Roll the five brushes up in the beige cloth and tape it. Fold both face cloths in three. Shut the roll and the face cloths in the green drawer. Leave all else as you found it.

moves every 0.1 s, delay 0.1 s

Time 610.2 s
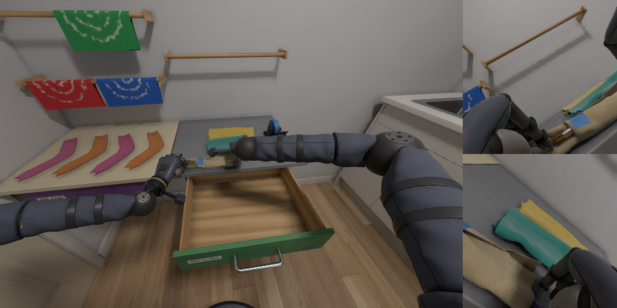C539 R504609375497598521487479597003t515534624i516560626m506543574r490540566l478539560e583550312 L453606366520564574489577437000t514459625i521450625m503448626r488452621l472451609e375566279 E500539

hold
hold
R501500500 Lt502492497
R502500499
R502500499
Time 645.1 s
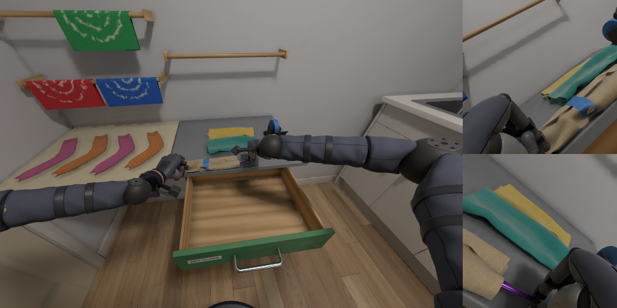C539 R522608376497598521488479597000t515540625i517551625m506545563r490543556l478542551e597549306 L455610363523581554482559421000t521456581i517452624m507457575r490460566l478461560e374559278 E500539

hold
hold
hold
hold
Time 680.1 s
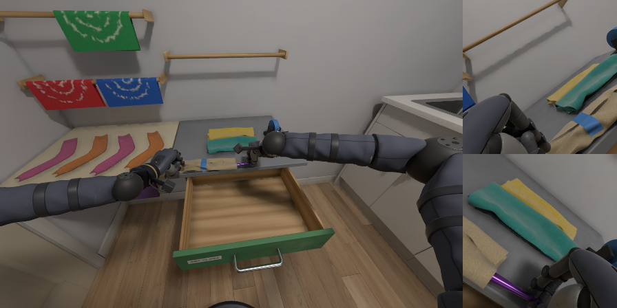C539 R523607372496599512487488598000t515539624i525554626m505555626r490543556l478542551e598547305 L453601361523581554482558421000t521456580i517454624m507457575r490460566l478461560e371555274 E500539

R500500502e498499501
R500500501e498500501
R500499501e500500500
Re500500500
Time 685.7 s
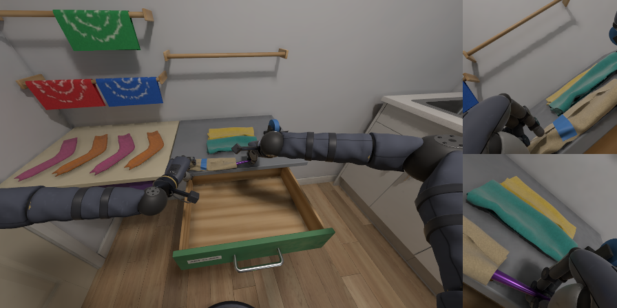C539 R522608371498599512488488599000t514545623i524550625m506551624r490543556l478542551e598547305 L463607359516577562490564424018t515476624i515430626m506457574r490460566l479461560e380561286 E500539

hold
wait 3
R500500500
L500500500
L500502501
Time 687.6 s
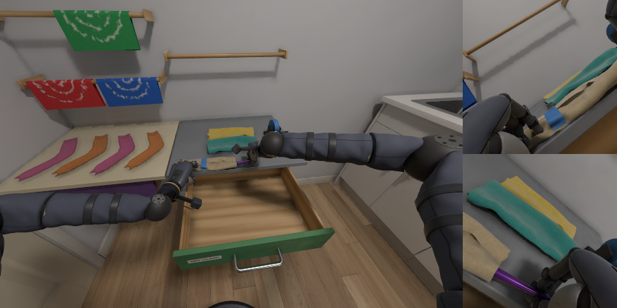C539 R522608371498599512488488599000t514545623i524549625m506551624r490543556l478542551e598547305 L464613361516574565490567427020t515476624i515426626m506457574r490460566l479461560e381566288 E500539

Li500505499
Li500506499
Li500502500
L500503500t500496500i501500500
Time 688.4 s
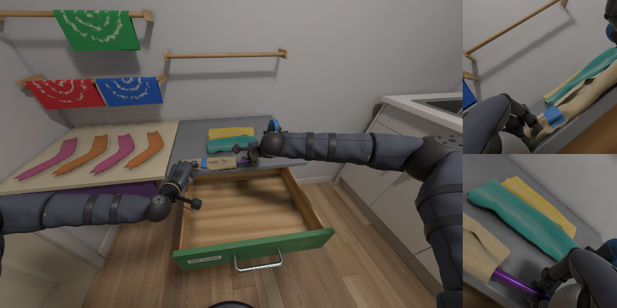C539 R522608371498599512488488599000t514545623i524549625m506551624r490543556l478542551e598547305 L464613360516574565490567426017t515472624i515424625m506457574r490460566l479461560e381566287 E500539

L501499498t500497500i501500500
Lt500497500i501500500
L500498499
L500498499t500498500
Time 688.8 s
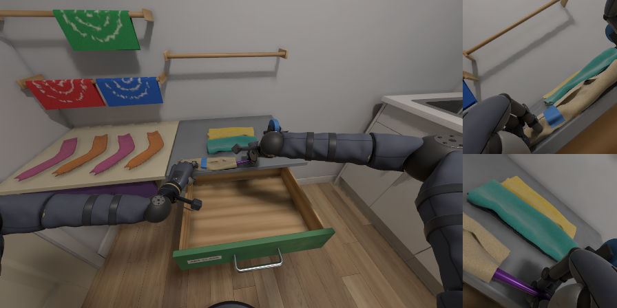C539 R522608371498599512488488599000t514545623i524549625m506551624r490543556l478542551e598547305 L464613360516574565490567426013t515468624i515424625m506457574r490460566l479461560e381566287 E500539

L500498499t500498500
L500498499t500497500
L500498499
L500498499t500497500
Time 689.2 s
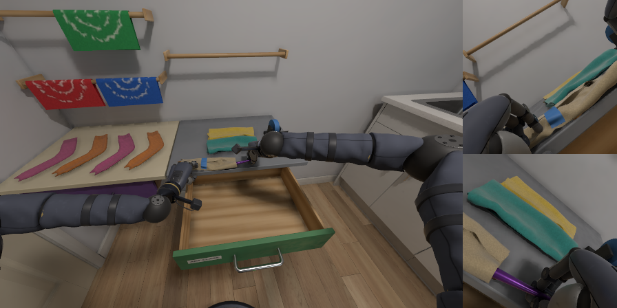C539 R522608371498599512488488599000t514545623i524549625m506551624r490543556l478542551e598547305 L464612359516574565490567426010t516466624i515424625m506457574r490460566l479461560e381566287 E500539

L500498498
L500498498t500498500
L501498499t500497500
L501498499t499497500
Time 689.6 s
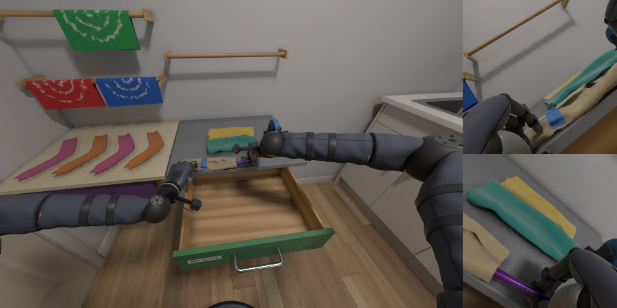C539 R522608371498599512488488599000t514545623i524549625m506551624r490543556l478542551e598547305 L464612359516574565490567426008t516463624i515424625m506457574r490460566l479461560e381566287 E500539

L500498499
L500498499t500497500
Lt500497500
Lt500497500
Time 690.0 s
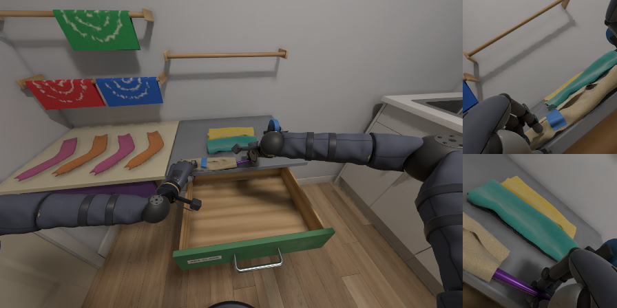C539 R522608371498599512488488599000t514545623i524549625m506551624r490543556l478542551e598547305 L464611358516574565490567426004t515459624i515424625m506457574r490460566l479461560e380565287 E500539

Lt500501500i500501500
Lt500496498i500507499m500500499r500500499l500500499
Lt500498500i500505500m499500500l499500500
Li500504500m500500501
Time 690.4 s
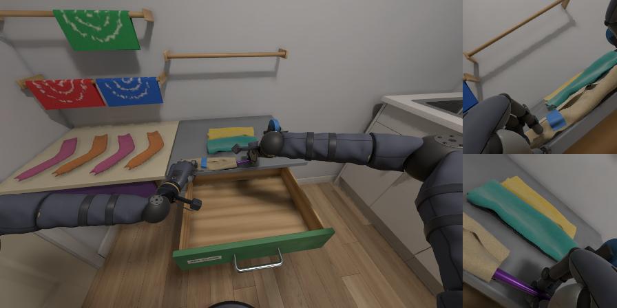C539 R522608371498599512488488599000t514545623i524549625m506551624r490543556l478542551e598547305 L464611358516574565490567426000t515456623i515429625m506457574r490460566l479461559e380565287 E500539

Li500503500m500500501
Li500504500r500500501l501500500
Li500504500
Li500504500
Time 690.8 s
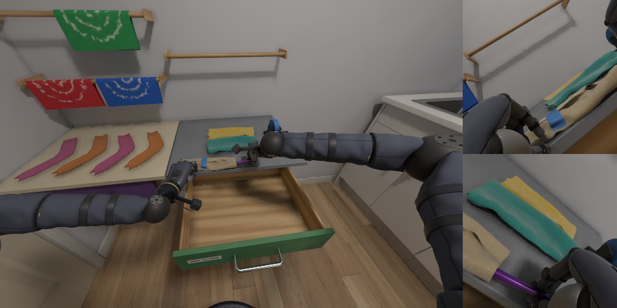C539 R522608371498599512488488599000t514545623i524549625m506551624r490543556l478542551e598547305 L464611358516574565490567426000t515456624i515432625m506457575r490460566l479461560e380565287 E500539

Li500504500
Li500504500
Lt500497500i500504500
Li500504500
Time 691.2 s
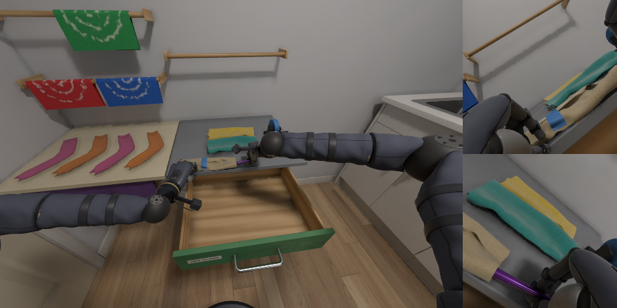C539 R522608371498599512488488599000t514545623i524549625m506551624r490543556l478542551e598547305 L464611358516574565490567426000t515456624i516437625m506457575r490460566l479461560e380565287 E500539

Lt500497500i500505500
Li500505500
Li501505500
Lt500503500i501506500
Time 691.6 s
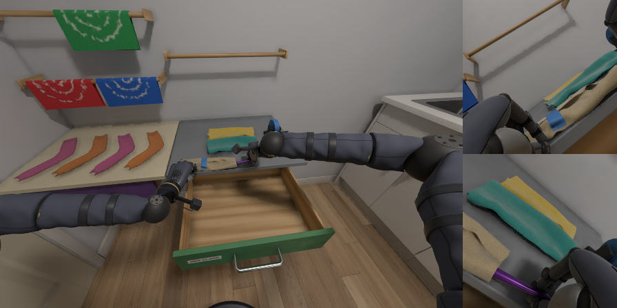C539 R522608371498599512488488599000t514545623i524549625m506551624r490543556l478542551e598547305 L464611358516574565490567426000t515454625i516441626m506457575r490460566l479461560e380565287 E500539

Li501506500
Li501507499
Lt500496498i500505498m500500499r500500499
Lt500490497i501508497m500500497r500500497l500500498
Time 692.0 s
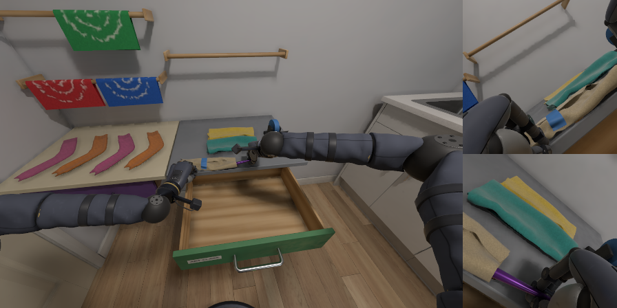C539 R522608371498599512488488599000t514545623i524549625m506551624r490543556l478542551e598547305 L464611358516574565490567426000t515458625i517447626m506457574r490460566l479461560e380565287 E500539

Lt500494498i500504498l500500497
Lm500500497r500500497
Lm500500497r500500497l500499498
Li501504499m500500497r500499498l500499498
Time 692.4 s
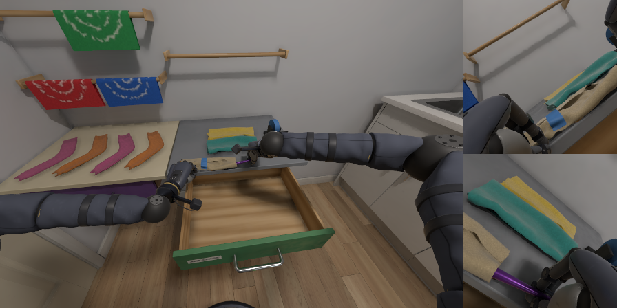C539 R522608371498599512488488599000t514545623i524549625m506551624r490543556l478542551e598547305 L464611358516574565490567426000t515457624i516446625m506457570r490460562l479461557e380565287 E500539

hold
Li501504499r500499499
hold
Lt500496498
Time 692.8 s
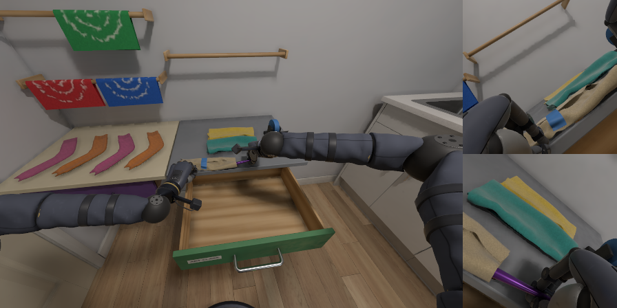C539 R522608371498599512488488599000t514545623i524549625m506551624r490543556l478542551e598547305 L464611358516574565490567426000t515457624i517445626m506457569r490459561l479460555e380565287 E500539

hold
hold
Li500503499
hold
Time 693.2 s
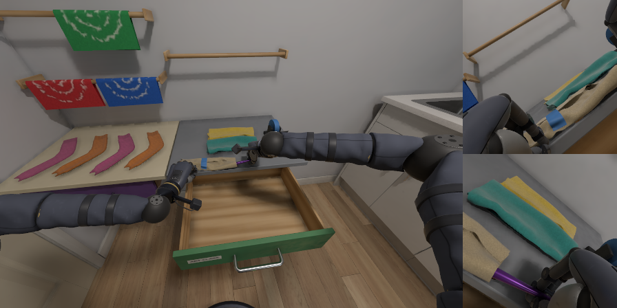C539 R522608371498599512488488599000t514545623i524549625m506551624r490543556l478542551e598547305 L464611358516574565490567426000t515457624i517446626m506457569r490459561l479460555e380565287 E500539

hold
Lt501496499
hold
hold
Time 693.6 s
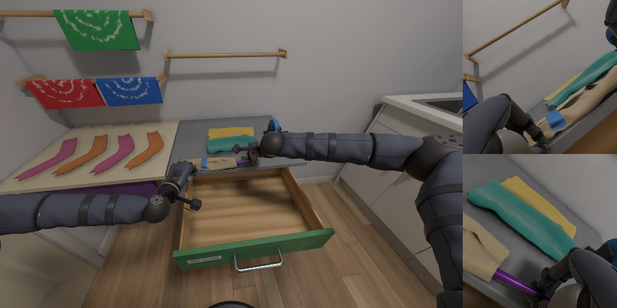C539 R522608371498599512488488599000t514545623i524549625m506551624r490543556l478542551e598547305 L464611358516574565490567426000t515457624i516446626m506457569r490459561l479460555e380565287 E500539

Li501503499
hold
hold
Lt500497499
hold
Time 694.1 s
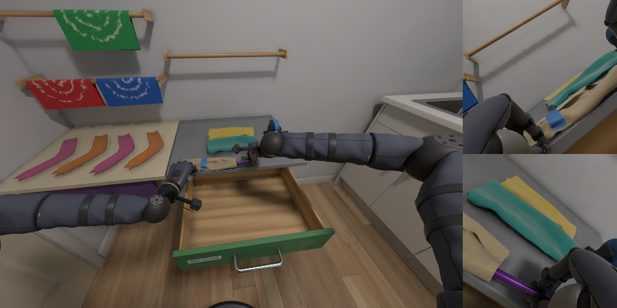C539 R522608371498599512488488599000t514545623i524549625m506551624r490543556l478542551e598547305 L464611358516574565490567426000t515457624i517445626m506457569r490459561l479460555e380565287 E500539

Rt503513494i498494497m500494497l500500501
Rt502502498i500503500m500502499r500498504 L499499499
Rt501488501i501511501m500511501r500496505l501498505 L499497497
R500501500t500482502i501516501m500512501r500498508l501498507 L499495495e498496498
Ri500513500m500512501l501498506 L498493495e499495498
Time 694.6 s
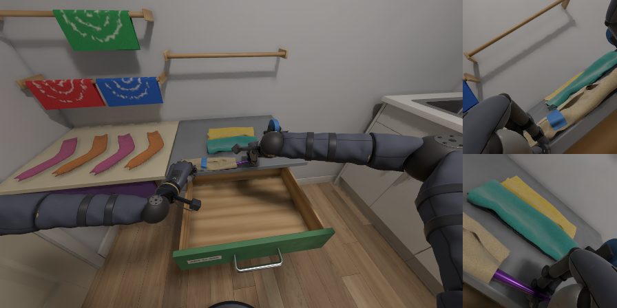C539 R522608371498599512488488599003t515540623i524556625m506558624r490540560l478540554e598547305 L464610357516574565490567426000t515457624i517446626m506457569r490459561l479460555e380565286 E500539

R500502499i499507500m500506501l500499504 L498493494e497494497
Rr500500502l500500502 L498493493
L497492494
R500501500 L497492494
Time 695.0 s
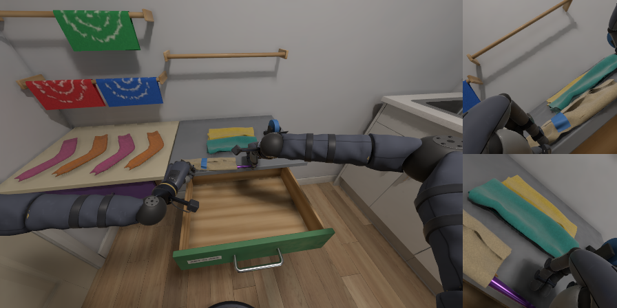C539 R522609371498599512488488599025t515527625i524566625m506567625r490540565l478539559e598548305 L463607355516574565490567426000t515457624i517446626m506457569r490459561l479460555e378563284 E500539

L498493494
R500501500 L499495495
L499496497
L499497498
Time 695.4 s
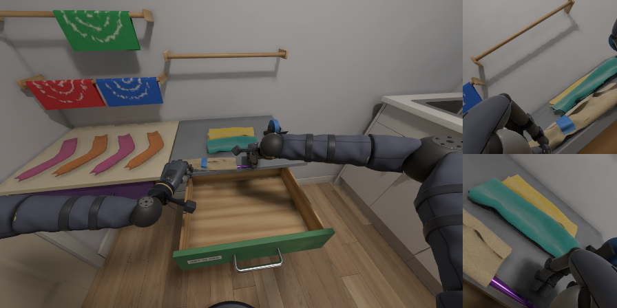C539 R522610371498599512488488599025t515527625i524566625m506567626r490540566l479539560e598548305 L462605353516574565490567426000t515457624i517446626m506457569r490459561l479460555e377562282 E500539

L500499499
hold
hold
hold
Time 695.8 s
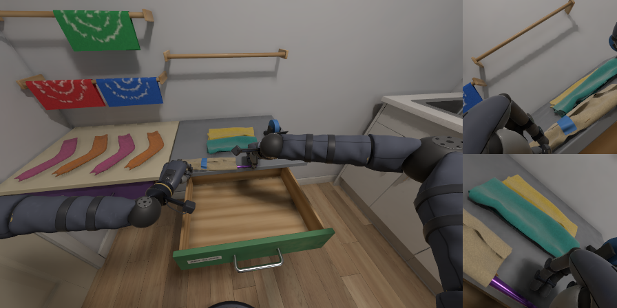C539 R522610371498599512488488599025t515527625i524566625m506567626r490540566l479539560e598548305 L462604352516574565490567426000t515457624i517446626m506457569r490459561l479460555e377562282 E500539

hold
R499499499
R497498499
R496497499
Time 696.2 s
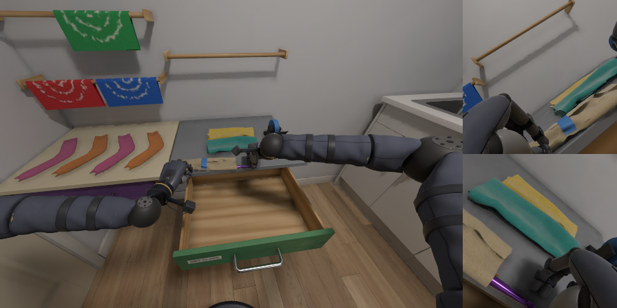C539 R522609371498599512488488599025t515527625i524566625m506567626r490540566l479539560e597548305 L462604352516574565490567426000t515457624i517446626m506457569r490459561l479460555e377562282 E500539

R496496499
R496496499
R495497499
R495497499
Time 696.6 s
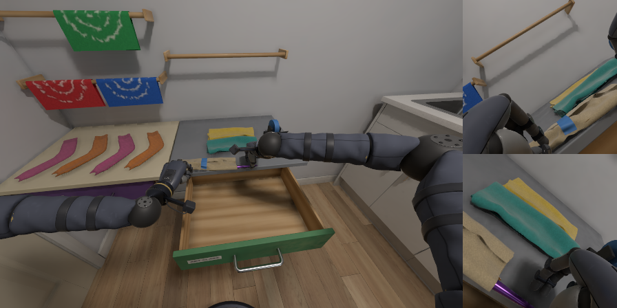C539 R520608371498599512488488599025t515527625i524566625m506567626r490540566l479539560e596547306 L462604352516574565490567426000t515457624i517446626m506457569r490459561l479460555e377562282 E500539

R495497499
R496497499
R497498499
hold
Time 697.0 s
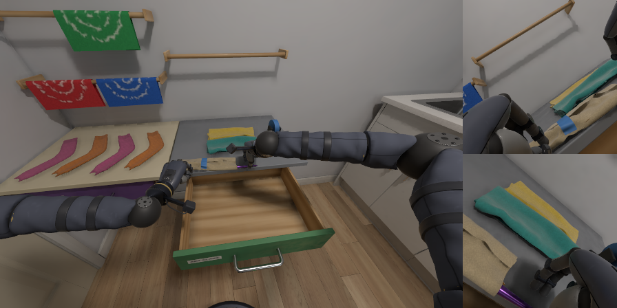C539 R518607370498599512488488599025t515527625i524566625m506567626r490540566l479539560e595547307 L462604352516574565490567426000t515457624i517446626m506457569r490459561l479460555e377562282 E500539

R500499500 Lt500497498
R500499500
hold
hold
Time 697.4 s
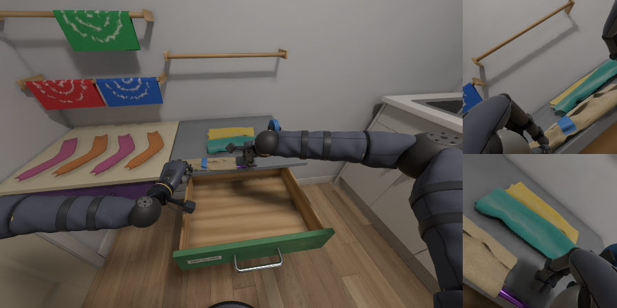C539 R518606370498599512488488599025t515527625i524566625m506567626r490540566l479539560e595547307 L462604352516574565490567426000t515458623i517446626m506457569r490459561l479460555e377562282 E500539

R496501499
R492501497
R489502496
R488502496e491497504
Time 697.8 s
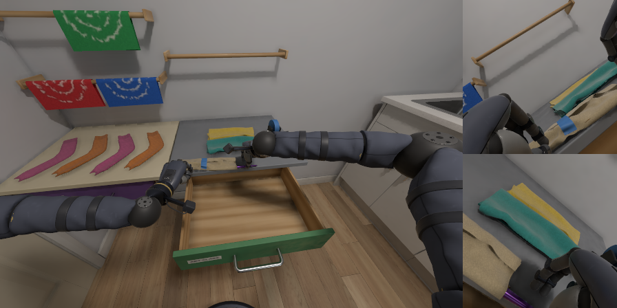C539 R516607369498599512488488599025t515527625i524566625m506567626r490540566l479539560e594547307 L462604352516574565490567426000t515458623i517446626m506457569r490459561l479460555e377562282 E500539

R490503497
R493503498
R497505499
R499505500
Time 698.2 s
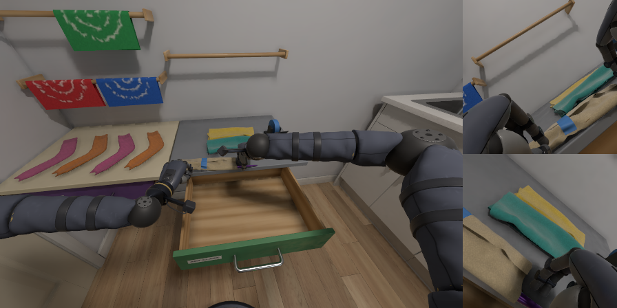C539 R512608368498599512488488599025t515527625i524566625m506567626r490540566l479539560e590547309 L462604352516574565490567426000t515458623i517446626m506457569r490459561l479460555e377562282 E500539

R500505500 Lt500496499
R500504500
hold
hold
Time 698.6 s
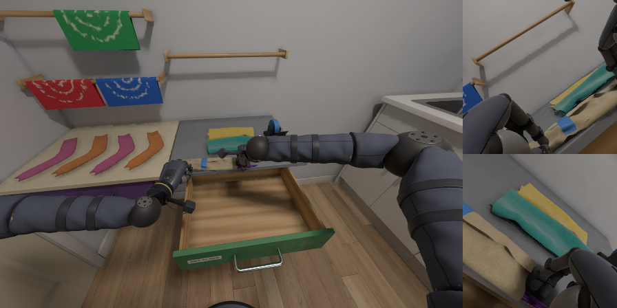C539 R512610368498599512488488599025t515527625i524566625m506567626r490540566l479539560e590548309 L462604352516574565490567426000t515457624i517446626m506457569r490459561l479460555e377562282 E500539

hold
Rt500507500i500495500m500495500
hold
Rt500506500i500494500m500494500
Rt500505500i500494500m500494500
Rt500505500i500494500m500494500
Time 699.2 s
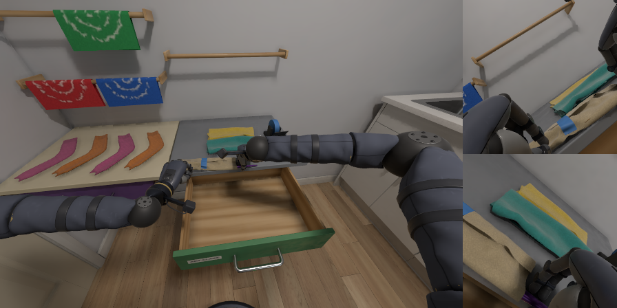C539 R512610368498599512488488599012t515534625i524561626m506561626r490540566l479539560e590548309 L462604352516574565490567426000t515457624i517446626m506457569r490459561l479460555e377562282 E500539

Rt500505500i500494500m500494500
Rt500502499i500498499m500499499
Rt501507497i499497498m500498498
Rt501512496i499496498m500496498r500500497l500500497
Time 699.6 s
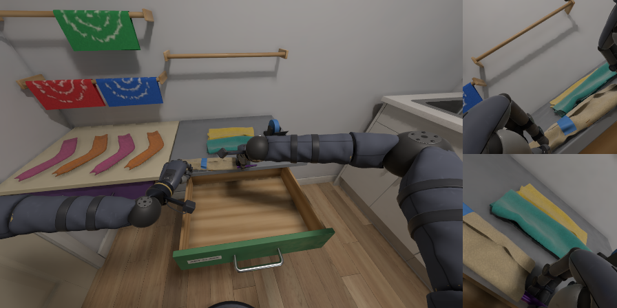C539 R512610368498599512488488599008t515534625i524557626m506557626r490540566l479539560e590548309 L462604352516574565490567426000t515457624i517446626m506457569r490459561l479460555e377562282 E500539

Rt501514496i498494498m500494498l501500497
Rr500500497
Rt501512496i499493498m499494497r500500497l501501498
Rl501500498
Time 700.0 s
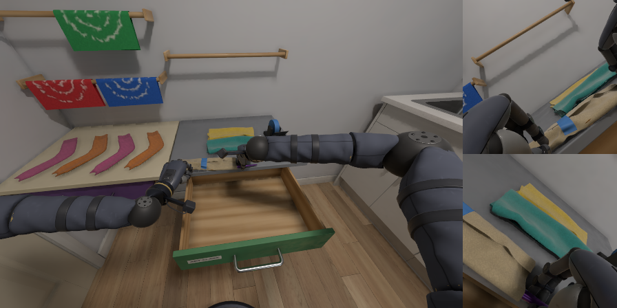C539 R512610368498599512488488599006t515537625i523558626m507557626r490540563l479539557e590548309 L462604352516574565490567426000t515457624i517446626m506457569r490459561l479460555e377562282 E500539

Rr500500497l500500498
Rr500500497l500500498
R501500500
R503500500r500501497l500501498
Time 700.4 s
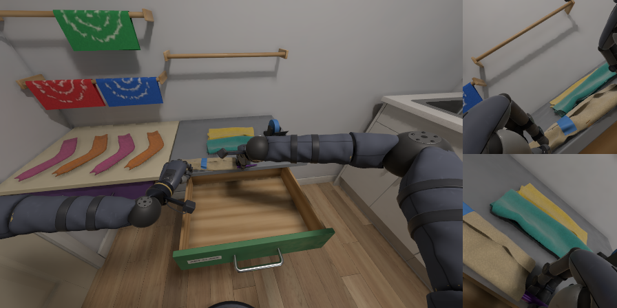C539 R512610368498599512488488599006t515536625i524557626m506557625r490540559l479540554e590548309 L462604352516574565490567426000t515457624i517446626m506457569r490459561l479460555e377562282 E500539

R505500501
R507499501
R509499502m500495498r500501499l500501499
R511499502
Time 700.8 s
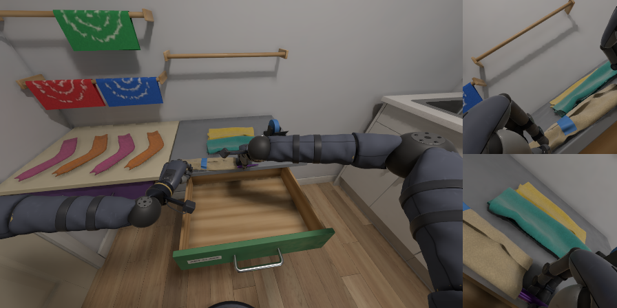C539 R514610369498599512488488599006t515536625i524557626m506557625r490541557l478541552e592548308 L462604352516574565490567426000t515457624i517446626m506457569r490459561l479460555e377562282 E500539

R512499502
R514499502r499502499
R514500502
R515500502
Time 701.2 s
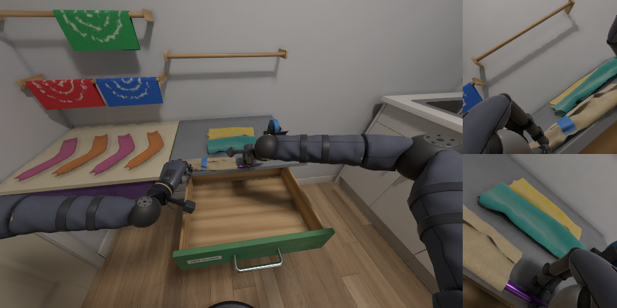C539 R520610370498599512488488599006t515536624i524557626m506557626r490543556l478542551e597548306 L462604352516574565490567426000t515457624i517446626m506457569r490459561l479460555e377562282 E500539

R515500502
R515500503e510498494
R514500502e509496494
R514499502
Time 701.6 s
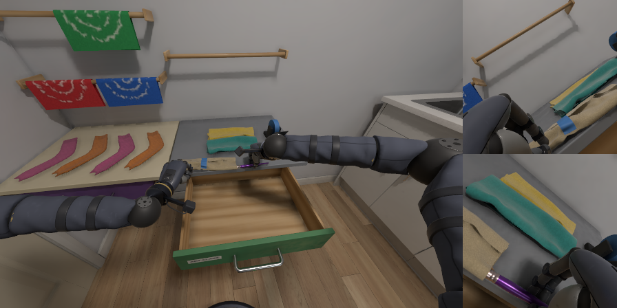C539 R526610371498599512488488599006t515536624i524557626m506557626r490543556l478542551e601548303 L462604352516574565490567426000t515457624i517446626m506457569r490459561l479460555e377562282 E500539

R514500502
R513500502
R511500502
R506500501
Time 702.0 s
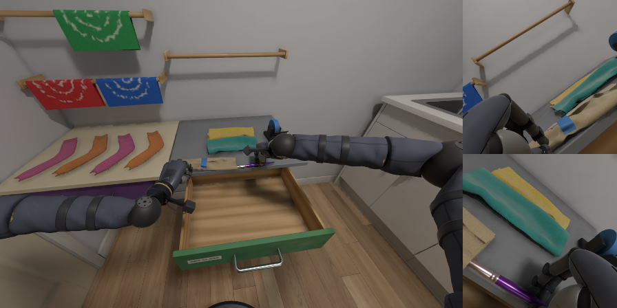C539 R532610372498599512488488599006t515536624i524557626m506557626r490543556l478542551e605548301 L462604352516574565490567426000t515457624i517446626m506457569r490459561l479460555e377562282 E500539

hold
hold
hold
hold
hold
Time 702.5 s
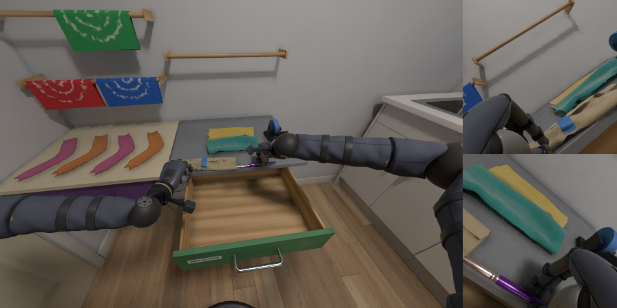C539 R533610372498599512488488599006t515536624i524557626m506557626r490543556l478542551e605548300 L462604352516574565490567426000t515457624i517446626m506457569r490459561l479460555e377562282 E500539

hold
hold
hold
hold
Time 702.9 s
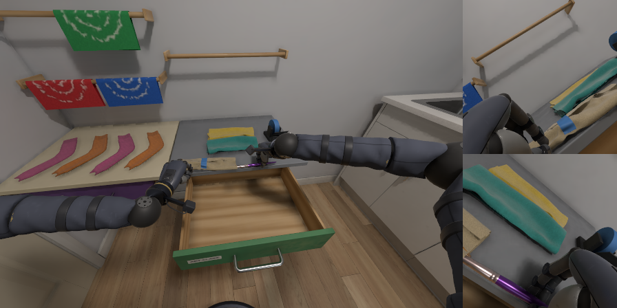C539 R533610372498599512488488599006t515536624i524557626m506557626r490543556l478542551e605548300 L462604352516574565490567426000t515457624i517446626m506457569r490459561l479460555e377562282 E500539

Rt502512496l500500499
hold
hold
hold
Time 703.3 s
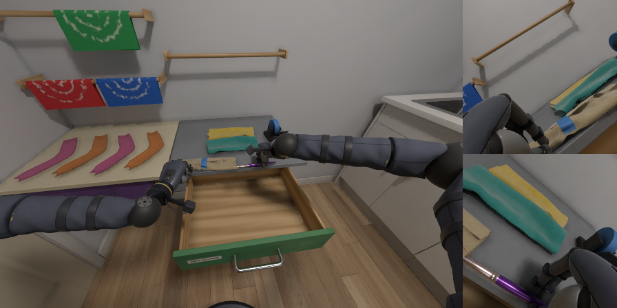C539 R533610372498599512488488599006t515536624i524557626m506557626r490543556l478542551e605548300 L462604352516574565490567426000t515457624i517446626m506457569r490459561l479460555e377562282 E500539

R500498500
R500496500500499501500
R500494500
R501494500500500501500
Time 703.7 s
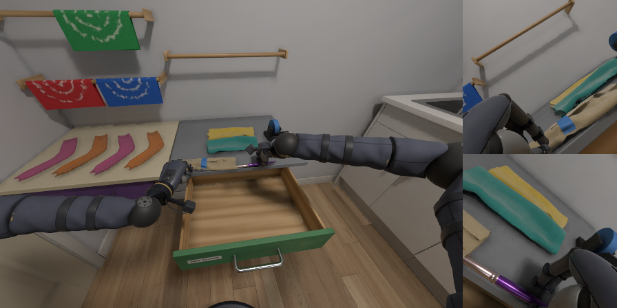C539 R533609372497599512487488598006t515536624i524557626m506557626r490543556l478542551e606547300 L462604352516574565490567426000t515457624i517446626m506457569r490459561l479460555e377562282 E500539

R500495500500500501500 Lt500497499
R500496501500500501500
R499497503
R499499505
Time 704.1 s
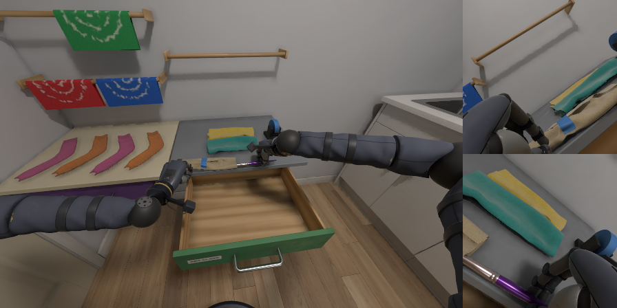C539 R533607372496599512488488598006t515536624i524557626m506557626r490543556l478542551e606547300 L462604352516574565490567426000t515457624i517446626m506457569r490459561l479460555e377562282 E500539

R499500506500501501500
R499500506
R499500505
R500500505
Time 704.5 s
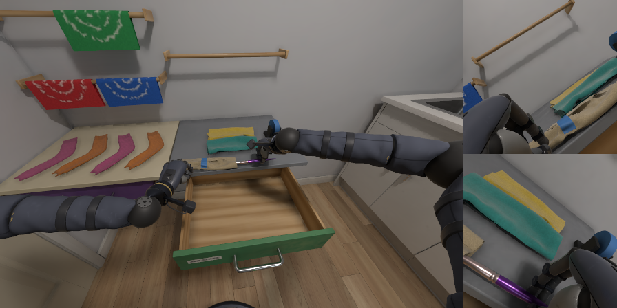C539 R532607375495599512489488599006t515536624i524557626m506557626r490543556l478542551e604547301 L462604352516574565490567426000t515457624i517446626m506457569r490459561l479460555e377562282 E500539

R500500505
R500500504500501500500
R500500502
hold
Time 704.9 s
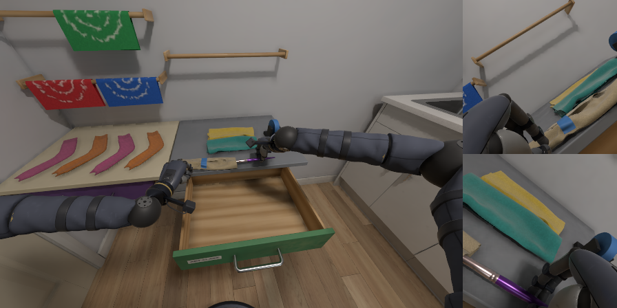C539 R532607377496599512489488599006t515536624i524557626m506557626r490543556l478542551e603547301 L462604352516574565490567426000t515457624i517446626m506457569r490459561l479460555e377562282 E500539

hold
R500501500500500499500
R499503500500500498500
R498504500500500498500
R497503500
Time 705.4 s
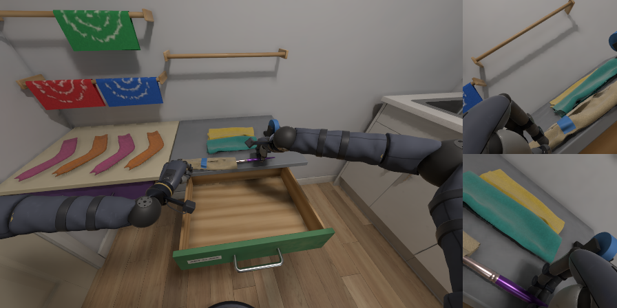C539 R532608377497599512489488599006t515536624i524557626m506557626r490543556l478542551e602548302 L462604352516574565490567426000t515457624i517446626m506457569r490459561l479460555e377562282 E500539

R496501499500500499500
R495500499
R494500499e495497503
R494500499e495497503
